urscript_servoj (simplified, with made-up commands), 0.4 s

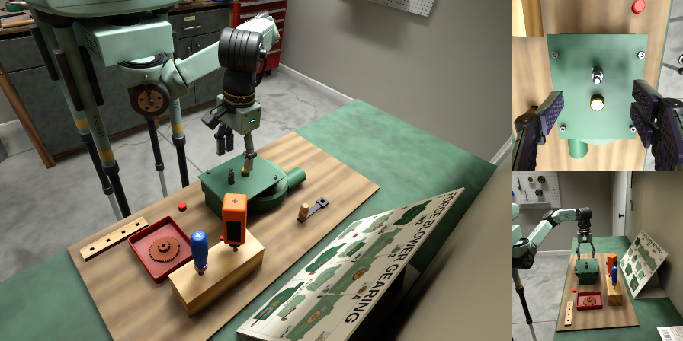R joints -70 113 66 115 58 100 36, 601 26 185, 0 0 -100, -100 0 0, 73. Torso joints 615. Camera 994 -318 623, -51 53 -68, 67 74 8
servoj([-1.2162, 1.9787, 1.1441, 2.0158, 1.0105, 1.7391, 0.6348])
rq_move(99)
set_torso([0.615])

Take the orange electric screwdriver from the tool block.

servoj([-1.1787, 1.9979, 1.1155, 1.9872, 0.9862, 1.7662, 0.6023])
rq_move(42)
set_torso([0.616])
